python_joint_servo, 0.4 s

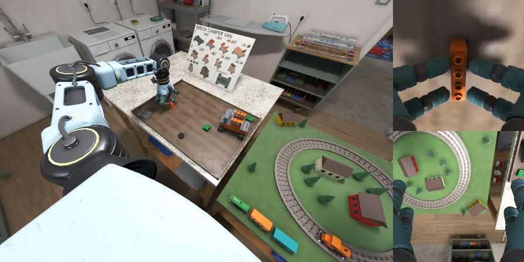R joints 132 6 -121 29 -48 115 111, 545 -165 1301, 0 0 -100, 0 100 0, 112, tips 19 -66 131, 19 66 131, -19 66 131, -19 -66 131. L joints 89 80 -101 79 -88 78 1, 446 539 915, 1 0 -100, 100 5 1, 17, tips 19 17 109, 19 -16 109, -19 -17 109, -19 17 109. Torso joints 716. Base. Head 40 53. Camera 111 50 1409, 46 39 -80, 64 -76 0
right.servo_j([2.305, 0.110, -2.120, 0.514, -0.834, 2.003, 1.933])
right.gripper.move(0.112)
right.move_thumb(0.019, -0.066, 0.131)
right.move_index(0.019, 0.066, 0.131)
right.move_middle(-0.019, 0.066, 0.131)
right.move_ring(-0.019, -0.066, 0.131)
left.servo_j([1.551, 1.397, -1.759, 1.371, -1.532, 1.358, 0.025])
left.gripper.move(0.017)
left.move_thumb(0.019, 0.017, 0.109)
left.move_index(0.019, -0.016, 0.109)
left.move_middle(-0.019, -0.017, 0.109)
left.move_ring(-0.019, 0.017, 0.109)
torso.move(0.716)
base.move(0.000, 0.000, 0.000)
head.move(0.700, 0.919)

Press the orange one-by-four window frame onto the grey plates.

right.servo_j([2.304, 0.109, -2.120, 0.512, -0.834, 2.003, 1.933])
left.gripper.move(0.008)
left.move_thumb(0.019, 0.012, 0.109)
left.move_index(0.019, -0.013, 0.109)
left.move_middle(-0.019, -0.010, 0.109)
left.move_ring(-0.019, 0.012, 0.109)
